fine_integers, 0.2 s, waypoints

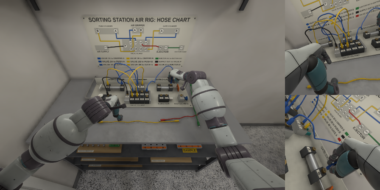R 852 -243 97, 47 -1 -88, 71 60 37, 0, tips 18 49 153, 36 69 156, 8 61 152. L 526 133 115, 11 -24 -96, -97 -26 -5, 35, tips 23 -20 140, 23 -96 142, 9 -54 93. Base. Head 0 45. Camera 117 0 666, 71 0 -71, 0 -100 0
85173,-24340,9726,12045,24042,2899,0,1811,4867,15256,3580,6915,15583,847,6091,15229,52621,13296,11539,23693,-18374,3612,3493,2265,-2012,13953,2310,-9647,14167,865,-5444,9309,0,0,0,-10,7846

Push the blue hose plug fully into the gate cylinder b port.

85375,-24340,9527,12047,24028,2907,0,2394,7063,14452,3123,5436,14977,798,5444,14863,52657,13289,11518,23692,-18373,3607,3534,2262,-1919,13962,2311,-9633,14163,867,-5497,9314,9,0,0,-3,7845
